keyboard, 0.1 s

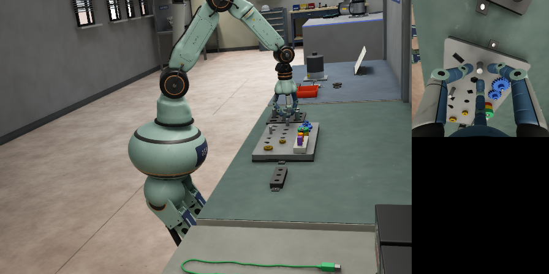R 291 509 1910, -1 100 0, 88 1 -48, 32, tips 0 -24 147, 21 12 147, -20 12 147. Base. Camera 572, -3 29 96, 99 11 0

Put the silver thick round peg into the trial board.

> d6 r4 w13 z2
